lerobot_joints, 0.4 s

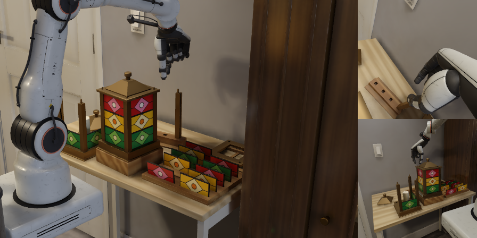R joints -3 8 97 12 51 -55, 656 119 283, 0 2 -100, 86 51 1, 18, tips 21 39 177, 21 94 178, 9 62 106, -14 57 94, -30 55 85. Torso joints 477. Base. Camera -649 -1172 850, 68 63 -38, 69 -73 1
{"j1.pos": -3.1, "j2.pos": 7.8, "j3.pos": 97.3, "j4.pos": 11.9, "j5.pos": 51.4, "j6.pos": -54.6, "grip.pos": 13, "thumb_x.pos": 21.5, "thumb_y.pos": 38.7, "thumb_z.pos": 176.5, "index_x.pos": 21.4, "index_y.pos": 94.0, "index_z.pos": 178.3, "middle_x.pos": 8.9, "middle_y.pos": 62.1, "middle_z.pos": 105.7, "ring_x.pos": -13.8, "ring_y.pos": 56.9, "ring_z.pos": 93.7, "little_x.pos": -30.3, "little_y.pos": 55.3, "little_z.pos": 84.9, "t1.pos": 477.5, "forward.pos": 0.0, "left.pos": 0.0, "turn_left.pos": 0.0}

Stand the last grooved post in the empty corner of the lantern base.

{"j1.pos": -2.7, "j2.pos": 7.9, "j3.pos": 99.1, "j4.pos": 4.3, "j5.pos": 42.8, "j6.pos": -35.1, "grip.pos": 14, "thumb_x.pos": 21.6, "thumb_y.pos": 38.7, "thumb_z.pos": 176.6, "index_x.pos": 20.8, "index_y.pos": 94.2, "index_z.pos": 178.3, "middle_x.pos": 8.8, "middle_y.pos": 62.0, "middle_z.pos": 106.2, "ring_x.pos": -13.8, "ring_y.pos": 56.5, "ring_z.pos": 93.8, "little_x.pos": -30.0, "little_y.pos": 55.1, "little_z.pos": 85.3, "t1.pos": 477.5, "forward.pos": 0.0, "left.pos": -0.1, "turn_left.pos": 0.0}
